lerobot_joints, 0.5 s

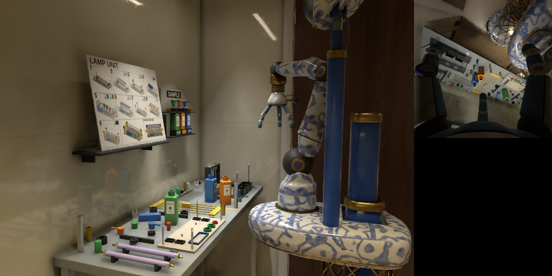R joints -6 -22 -51 100 -17 94 -135, 181 -271 363, 0 0 -100, 0 100 0, 142, tips 0 -82 147, 71 41 147, -71 41 147. Torso joints 526. Base. Camera -50 1247 430, 35 -93 -8, -94 -35 0
{"j1.pos": -5.7, "j2.pos": -21.7, "j3.pos": -51.3, "j4.pos": 99.9, "j5.pos": -16.8, "j6.pos": 93.9, "j7.pos": -134.7, "grip.pos": 100, "thumb_x.pos": 0.0, "thumb_y.pos": -81.8, "thumb_z.pos": 146.7, "index_x.pos": 70.7, "index_y.pos": 40.8, "index_z.pos": 146.7, "middle_x.pos": -70.7, "middle_y.pos": 40.8, "middle_z.pos": 146.7, "t1.pos": 526.3, "forward.pos": 0.0, "left.pos": 0.0, "turn_left.pos": 0.0}

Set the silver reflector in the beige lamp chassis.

{"j1.pos": -5.6, "j2.pos": -21.8, "j3.pos": -51.1, "j4.pos": 100.0, "j5.pos": -16.9, "j6.pos": 93.9, "j7.pos": -134.6, "grip.pos": 100, "thumb_x.pos": 0.0, "thumb_y.pos": -81.8, "thumb_z.pos": 146.7, "index_x.pos": 70.7, "index_y.pos": 40.8, "index_z.pos": 146.8, "middle_x.pos": -70.7, "middle_y.pos": 40.8, "middle_z.pos": 146.8, "t1.pos": 526.3, "forward.pos": -7.4, "left.pos": -113.4, "turn_left.pos": -0.1}
